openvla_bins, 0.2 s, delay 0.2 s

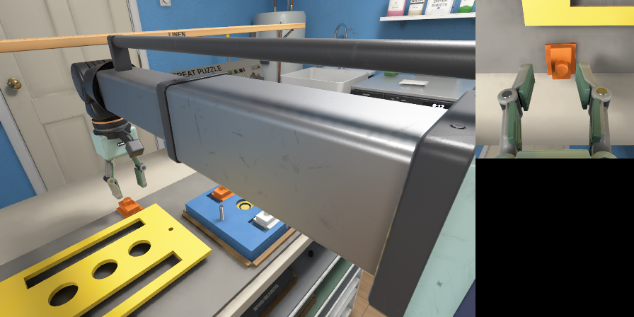R -241 61 574, 5 89 46, -68 36 -63, 46. Camera 387, -4 -89 -46

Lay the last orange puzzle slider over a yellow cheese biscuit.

128 128 128 128 128 128 121
